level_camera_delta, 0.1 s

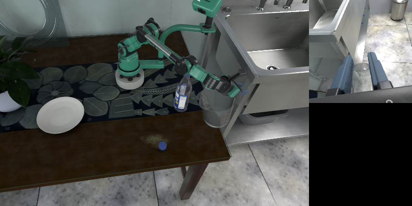R 331 562 524, 79 51 33, 38 0 -92, 22. Camera 800, 2 78 63, 100 -3 0

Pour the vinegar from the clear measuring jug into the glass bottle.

R505458525506513482478
